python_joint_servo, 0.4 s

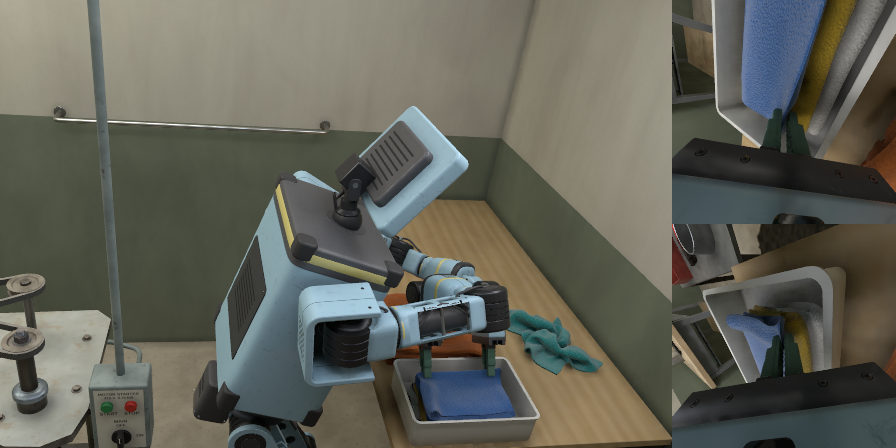R joints 113 -7 -118 97 97 -95 101, 339 -35 885, 0 -58 -82, -1 82 -58, 4. L joints 77 16 -66 81 78 -68 52, 515 -43 887, -1 -58 -81, 2 81 -58, 8. Torso joints 461. Base. Camera -253 -1199 1981, 22 85 -47, 98 -19 11
right.servo_j([1.970, -0.129, -2.067, 1.689, 1.701, -1.667, 1.761])
right.gripper.move(0.004)
left.servo_j([1.347, 0.284, -1.154, 1.421, 1.359, -1.191, 0.911])
left.gripper.move(0.008)
torso.move(0.461)
base.move(0.000, 0.000, 0.000)

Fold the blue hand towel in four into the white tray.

right.servo_j([1.956, -0.087, -2.061, 1.725, 1.658, -1.603, 1.769])
right.gripper.move(0.003)
left.servo_j([1.367, 0.257, -1.189, 1.395, 1.320, -1.222, 0.939])
left.gripper.move(0.005)
